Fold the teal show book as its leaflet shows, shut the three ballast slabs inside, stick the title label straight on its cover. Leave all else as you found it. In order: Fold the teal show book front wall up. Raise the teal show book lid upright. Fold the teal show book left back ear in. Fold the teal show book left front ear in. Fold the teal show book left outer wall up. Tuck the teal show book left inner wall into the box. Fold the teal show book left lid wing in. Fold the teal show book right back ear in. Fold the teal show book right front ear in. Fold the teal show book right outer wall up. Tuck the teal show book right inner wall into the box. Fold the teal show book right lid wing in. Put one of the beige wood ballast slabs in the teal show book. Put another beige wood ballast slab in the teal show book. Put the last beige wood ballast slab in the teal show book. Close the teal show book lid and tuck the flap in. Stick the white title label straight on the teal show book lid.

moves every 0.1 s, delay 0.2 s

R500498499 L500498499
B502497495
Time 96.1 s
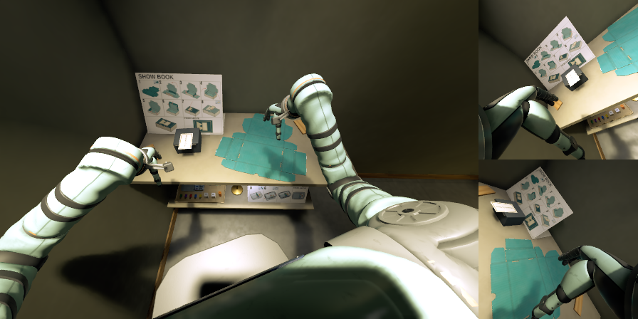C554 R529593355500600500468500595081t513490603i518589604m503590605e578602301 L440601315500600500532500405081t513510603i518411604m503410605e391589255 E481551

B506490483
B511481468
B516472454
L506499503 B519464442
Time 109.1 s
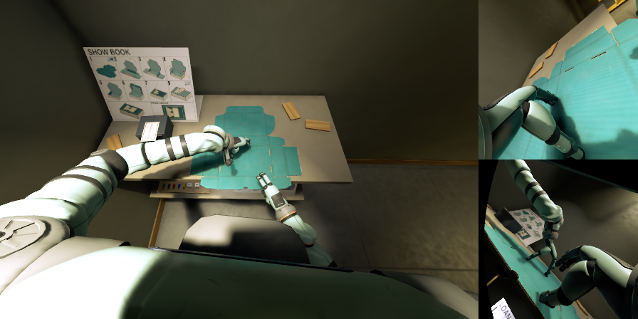C561 R518636299470570565471428563050t513508604i518570605m503571606e577612196 L499645340503600503423504437081t513511603i518411604m503411605e412591296 E506556

R499506500
R498519500500499500500 Lt501496501
R497524503
R497521508
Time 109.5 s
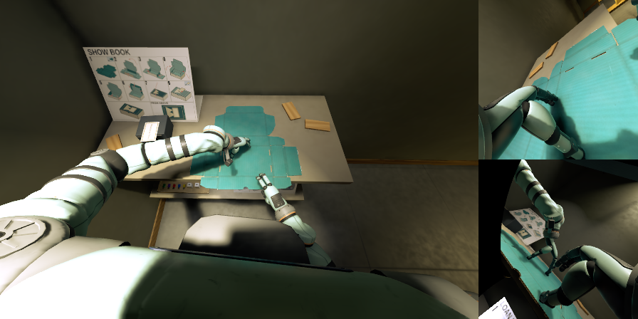C561 R517638299470569565471428563050t513508604i518570605m503571606e575612195 L498645340503600503423504437081t513512603i518411604m503411605e412591296 E506556

R499514513
R500505517
R501497515 Lm500499501
R501491508498500499500 Lt500496501
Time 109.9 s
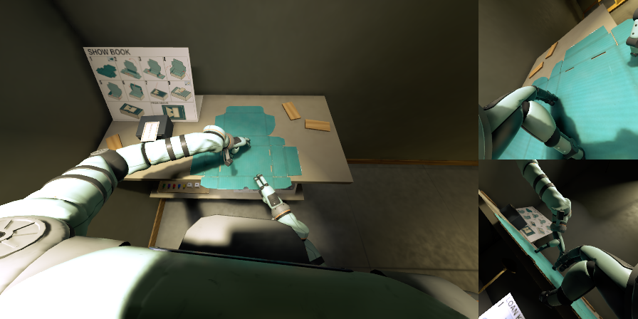C561 R517646303469569565471428563050t513508604i518570605m503571606e566614196 L499645340503600503423504437081t513511603i518411604m503410605e413591296 E506556

R500486502497500499500e534500516 Lt500495501
R500483502497500499500
R500481506495500498500
R500481509492500497500t500504500 Lt501495501
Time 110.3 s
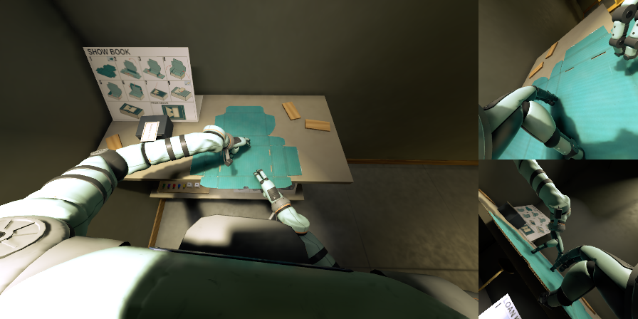C561 R516642306471571563470430565052t513506604i518570605m503571606e575615203 L498645340503600503423504437081t513511603i518411604m503410605e412591296 E506556

R499482513489500495500 Lt501495501
R498484517486500494500t500507500 Lt501494501m501500500
R498487520485499493500t499508500 Lt501494501
R498490522485499492500t500510500
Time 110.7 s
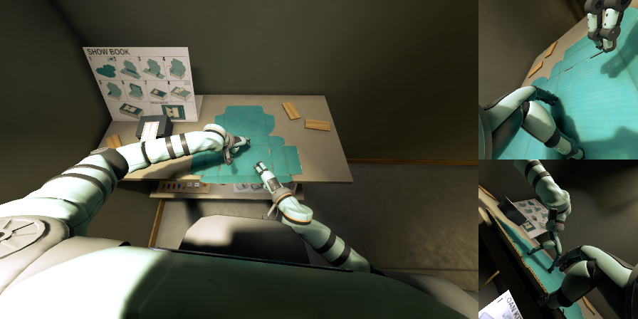C561 R516635310475581554467441574055t513503604i518570605m503571606e590614219 L498645340501600502423502437081t513511603i518411604m503410606e412590297 E506556

R497494523485499493500t500511500e499495550 Lt500496500m502501500
R497498524485499494500t500513500
R497501524486500494500t500514500 Lm503503501
R497505523488500494500t500515500 Lt500496501m503504502
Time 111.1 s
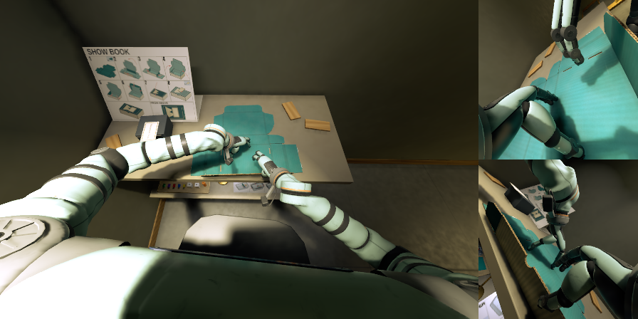C561 R516633318484593534461462584056t512502604i518570605m503571606e593612240 L498645340501600501423502436081t514509603i518411604m502408604e413590297 E506556

R498509521491500496500t501515500
R499512519t501515500 Lt499496501m503505502
R500510514t502514500 Lm504505502
R500506507 Lm504505502
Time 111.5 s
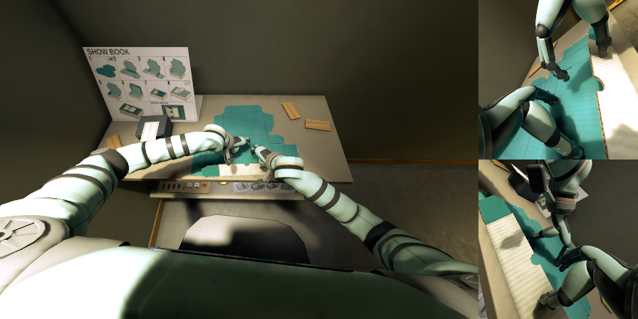C561 R515637326491598519459479589052t512506604i518570605m503571606e589610255 L498645340502600502423502436081t514510602i518411604m502408605e413590297 E506556

Rt501516499 Lm504506502
Rt500517499 Lt500496501m503507502
Rt500518499
Lm503508502
Rt500519499
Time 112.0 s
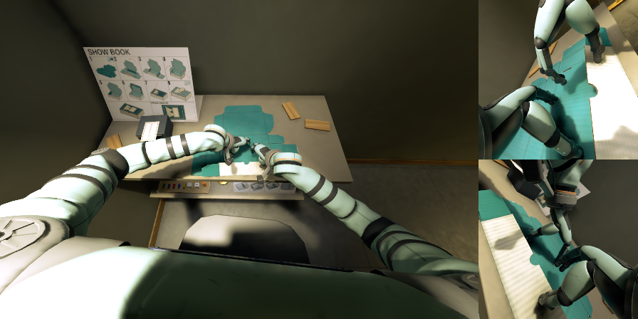C561 R515638328492598517459481589054t513505604i518570605m503571606e588610258 L498645340502600502423502436081t513509603i518411604m503408605e413590297 E506556

Lm503509501
Rt500520498
Rt500521498 Lt501496501m502509501
Lm502509502
R499505505t500521498
Rt500522498 Lm501509502
hold
Rt500523498 Lm501510502
hold
Rt500524497 Lt502496501
hold
Rt500525497
Lm501511502
hold
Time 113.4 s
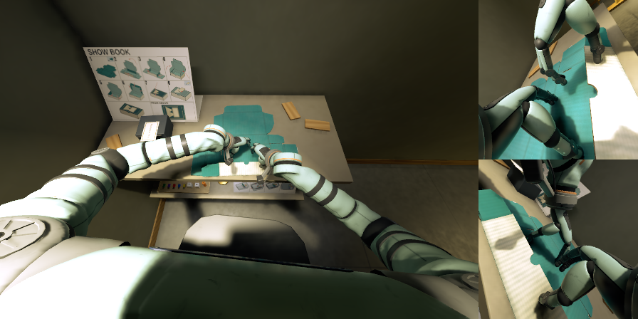C561 R515638328492598517459481589052t513506604i518570605m503571606e588610258 L498645340502600502423503437081t512509603i518411604m504409605e412590297 E506556

Rt501525496
Rt501526496 Lt503496501
Lm501511502
hold
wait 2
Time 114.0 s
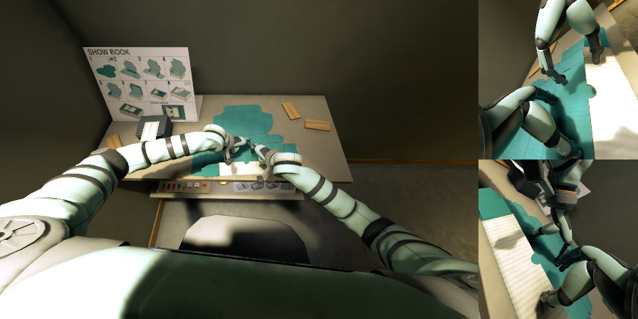C561 R515638328492598517459481589050t513508604i518570605m503571606e588610257 L498645340502600502423503437081t512509603i518411604m503410605e412590297 E506556

Lt504496501
Lm502511502
hold
Rt501523497
Lt505496501
hold
Lm502512502
hold
Rt501523497
Lt505496501
hold
Rt501522497
hold
Lt506496501
hold
hold
hold
Rt501521498
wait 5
Rt501521498 Lm501512503
hold
Rt501520498
hold
Lm502512502
Lm502512501
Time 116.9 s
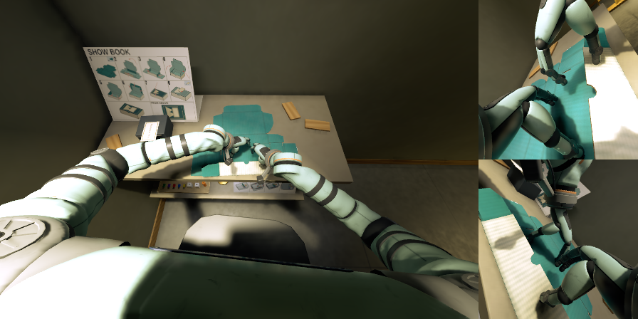C561 R515638328492598517459481589050t512508605i518570605m503571606e588610257 L498645340502600503423503437081t514509603i518411604m504411606e412590297 E506556

hold
hold
Rt501519497
hold
hold
Lm501511501
Lt504496501
hold
hold
Rt501519498
hold
Lm501510502
Lt503496501
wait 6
Lm501509502
Rt502519499
hold
hold
hold
Lt503497500
hold
Rt501518498
R499501500502500501500
R499493492503500502500
R499487484507500504500
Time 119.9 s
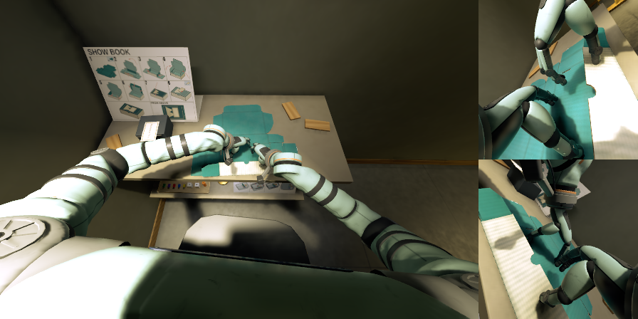C561 R515638328492598517459481589050t513508605i518570605m503571606e588610258 L498645340502600502423503437081t513509602i518411604m503410605e412590297 E506556

R500488478512500506500t501508499 Lt502496501
R502487478513500506500t500501500 Lm500508502
R503479482511500506500t500497500e510500476 Lt501496501
R510476491504501506500t500493500 L499498498t499486503i500505501m499508500
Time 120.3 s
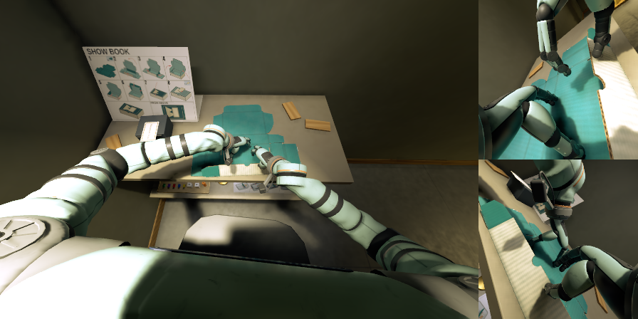C561 R516633321488596527460470587035t514523604i518570605m503571606e591612248 L499645340502600502422503437081t514510602i518411604m504411605e412590296 E506556

R522481499496503507500t499488501 L499476499t499482502i500511501m500511500
R531487504490504507500t499488501 L500458498499497500500t499483501i500513501m500510499
R534490506487504507500 L501456491498493498500t499490500i500512500m500511500
R534491507486504507500 L502467485498489496500t499492500i500512500m500512500
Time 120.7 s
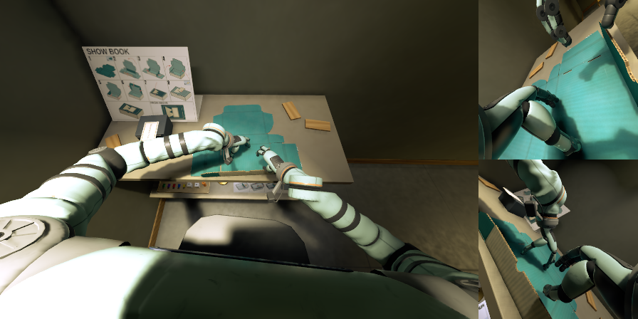C561 R520625317479592532465462586041t514517604i518570605m503571606e597610241 L498641339502600501423502437069t514499605i518416605m504419606e411588297 E506556

R535492507486504507500 L503482481497485494500t500493500i500511500m500512500
R534492507486504507500 L503492481497483493500t500493500i500512500m500512500
R534493508486504507500e528467507 L503497481497484494500t500492500i500512500m500511500
R534493508486504507500 L502498481497484494500t500496500i500505500m500505500
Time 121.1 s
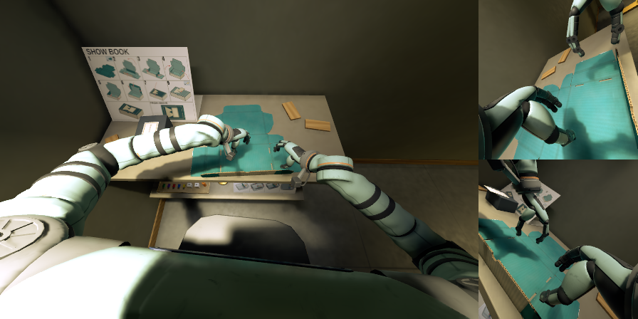C561 R535621319471594514473477594049t513509605i518570605m503571606e610599243 L499627334508600499434504425043t512487605i518432605m504432605e409587296 E506556

R535493508486504507500 L502498480497483494500t500497500i500505500m500504500
R528493506489503506500 L502498480498483494500i500501500m500501500
R513496502 L503498480498484494500t501491498i500508498m500504499e508519483
L503498480497484494500t500499500i500501500m500501500e510519482
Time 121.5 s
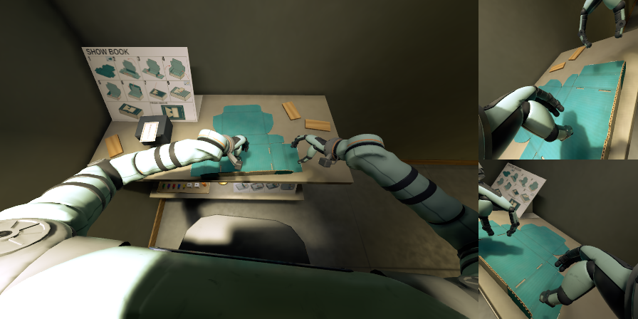C561 R551618323460592496481496598050t513509605i518570605m503571606e621585245 L501626325518598498456506410027t513481605i518441606m504441605e410596289 E506556

L502498480497483494500t500495499i500504499m500502499e512521479
L502498480498483494500t500502501i500497501m500500501
L502498481498484494500
L502498484498487495500m500499500
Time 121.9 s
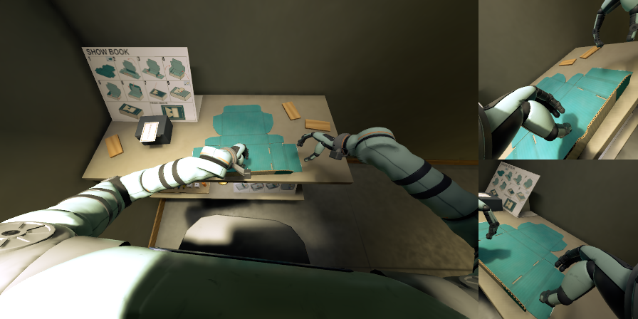C561 R554618323458590493482500598050t513509605i518570605m503571606e623582246 L502626317528596500481505402020t513477604i518445605m504444605e414605280 E506556

L501499491499493498500
hold
hold
hold
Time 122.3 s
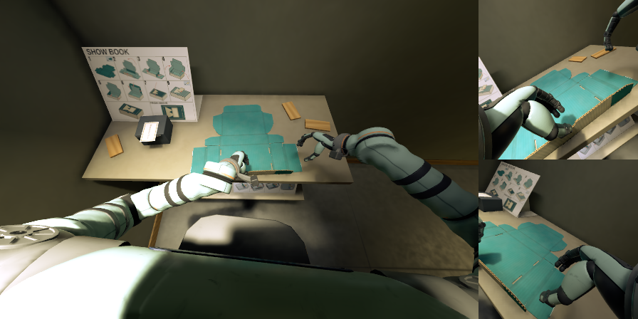C561 R554618323458590493482500598050t513509605i518570605m503571606e623582246 L503625311534594503500503400022t513478605i518443606m504443605e420612271 E506556

hold
hold
R499498498 L498499499
R499498497
hold
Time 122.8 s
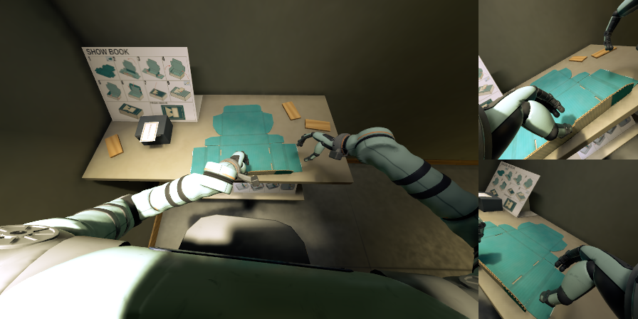C561 R554618323458591493482500598050t513509605i518570605m503571606e623582246 L503625311534594503500503400022t513478605i518443606m504443605e420612271 E506556

hold
R501498506496505504500t500499500i500501500m500501500 L502508499505497500500t500499500i500501500
R504497512493510508500t500493500i500506500m500506500 L504516498508495500500m500501501
R506496513492511510500t500490500i500510500m500510500 L503518498506497500500
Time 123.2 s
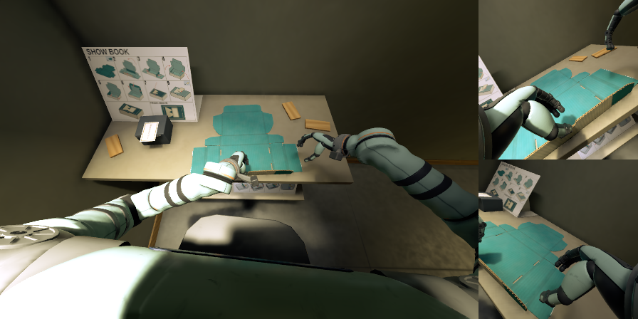C561 R554618323458591493482500598050t513509605i518570605m503571606e623582245 L503625311534594503500503400022t513478605i518443606m504443605e420612271 E506556

R506497513492511510500 L501518500m500501500e494497502
R505497513493511510500 L499518501e493496504
R505497513493510509500 L499516501t500496500i500504500m500504500e495497502
R505497513492510509500 L499509500t500494500i500506500m500505500e497499501
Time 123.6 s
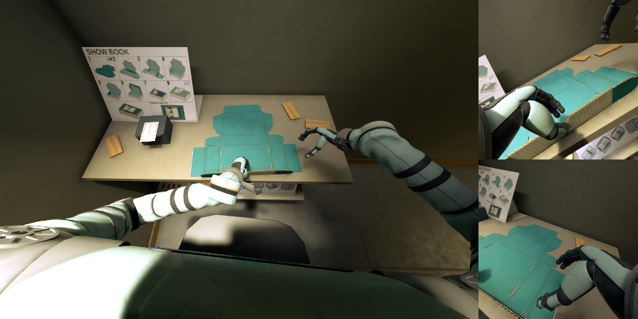C561 R556617329444582490497510599066t512500605i518579605m503579606e622582248 L505633311533594512505512401021t513477605i518444606m504444606e419612269 E506556

R505497513492511510500 L499502499i500506500m500505500
R505497513493511510500 Lt500494500i500506500m500506500
R505497512493511509500 Lt500495500i500506500m500505500
R505497512493511509500 Lt499495500i500506500m500505500
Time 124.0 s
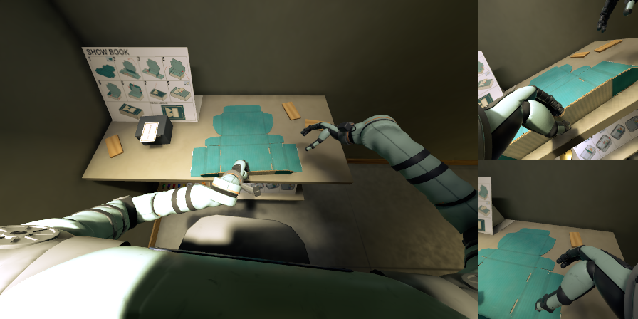C561 R558616335431572490510523597070t512498605i518580605m503581606e621582251 L505638312533593512505511401011t513473605i518449606m504448605e418612270 E506556

R505497512493511509500 Lt499495500i500506500m500506500
R505497512492510509500 Lt500495499m500504499
R505497513492510510500 Lt501493497i499505497m500502498
R505497513493511510500 Lt502487494i499508496m500503497
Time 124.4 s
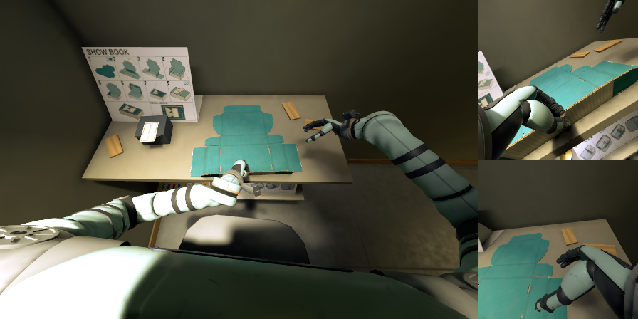C561 R560615341420560495522536591070t512498605i518580605m503581606e620583253 L504638312533593512505511401001t513468605i518455606m504454606e418612270 E506556

R504497512493511509500 L499498499t502482492i499510495m500504497
R504497512492511509500 L499490499i499508496
R504497512492511509500 L499482500t502481493i499509496m500504499
R504498512493511509500 L500479500499501499500t502482493
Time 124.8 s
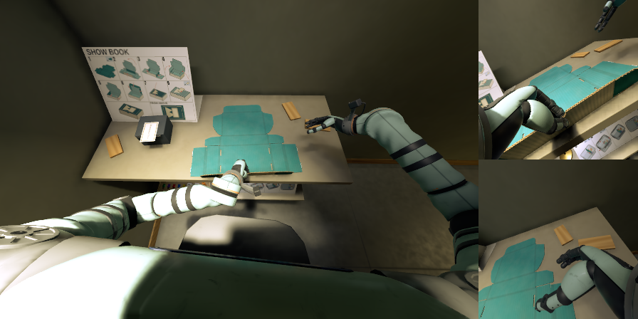C561 R562614347412547502529551581070t512498605i518580605m503581606e618583256 L504638311533593512505511401000t513468604i517458605m504456604e418612270 E506556

R504500513493511509500 L500478501497501500500i500509496m500503499
R502504515493510509500 L501476504495502500500e509499509
R499510518493509508500 L502475506493503500500e511497513
R494520522495507506500 L501475506492503500500e514498512
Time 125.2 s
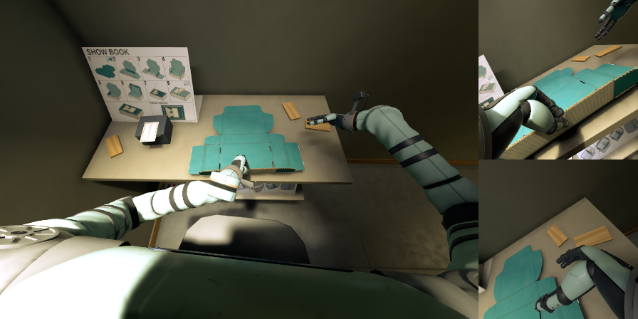C561 R565613354407534513533565569070t512498605i518580605m503581606e617583259 L505630312534594510504509400000t512468605i517458605m504457605e420612270 E506556

R489529525498504503500 L502475506491504500500e517498511
R487535524500502501500 L502475506491504500500e519497512
R487534522 L502476505492504500500
R491520513500501499500 L501484502
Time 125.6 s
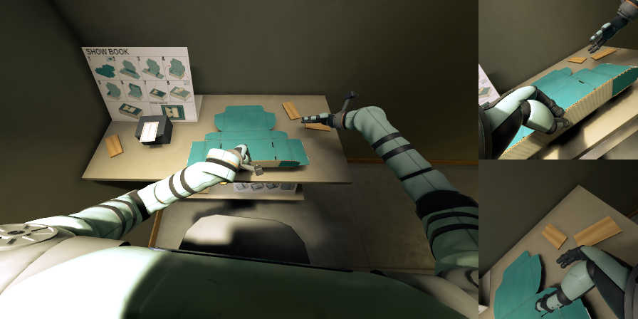C561 R562622364405526519532573560070t512498605i518580605m503581606e608588267 L506619314534594496499497400000t513468605i518458605m504457605e426612275 E506556

R496505503 L500494500499501500500
hold
hold
R488503501500499499500 Lt503478491i498511495m500503499
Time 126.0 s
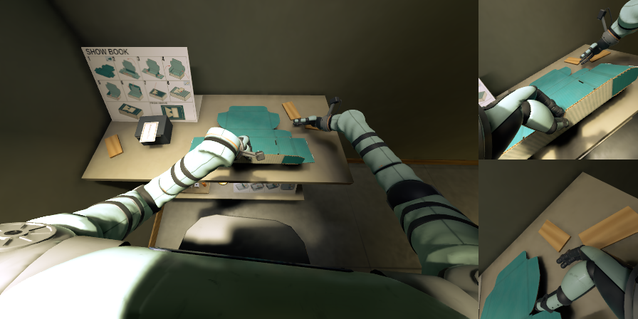C562 R559632370405525520532573560070t512498605i518580605m503581606e599591273 L506613315534593488495489401000t513468605i518458605m504457605e431611277 E506556

R476508504500498500500 Lt504471485i498516491m500506497
R474509505500498500500 Lt504470485i499517491
R475507504 Lt505470485i500518491m501507497
R477504501501499499500
